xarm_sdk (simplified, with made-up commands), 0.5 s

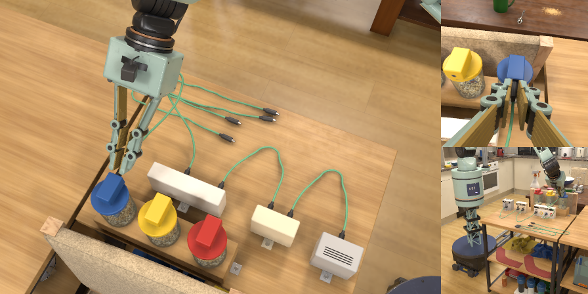R 819 452 953, -31 63 -71, 90 44 0, 10. Base. Camera 381 518 1795, 36 -25 -90, -63 -78 -3
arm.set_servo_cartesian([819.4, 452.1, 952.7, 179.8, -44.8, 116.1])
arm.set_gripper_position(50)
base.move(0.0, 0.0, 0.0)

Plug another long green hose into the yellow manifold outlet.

arm.set_servo_cartesian([821.7, 447.8, 958.7, 179.8, -44.6, 116.1])
arm.set_gripper_position(104)
